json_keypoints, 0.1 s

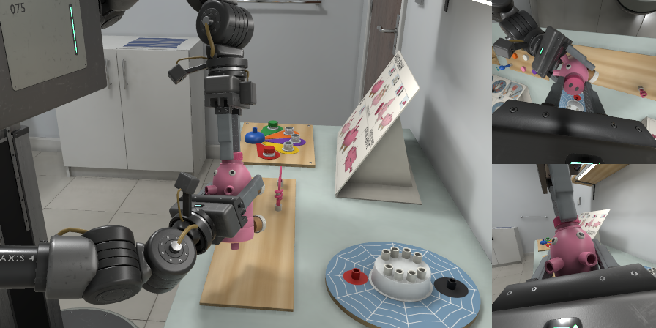R 557 -73 939, 15 97 17, 96 -19 23, 65. L 543 -72 993, 17 -32 -93, -9 94 -34, 37. Camera 832 -777 1305, -32 86 -40, 94 35 1
{"right": {"points": [539.2, -189.8, 919.2, 516.9, -64.9, 929.5, 597.7, -80.8, 948.9]}, "left": {"points": [522.9, -33.3, 1105.2, 540.6, -45.1, 983.8, 545.6, -98.3, 1002.9]}}

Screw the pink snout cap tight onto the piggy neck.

{"right": {"points": [538.7, -189.3, 919.0, 519.9, -65.6, 931.0, 591.7, -79.1, 948.2]}, "left": {"points": [523.9, -33.7, 1104.0, 544.8, -62.4, 988.9, 543.6, -81.8, 995.4]}}
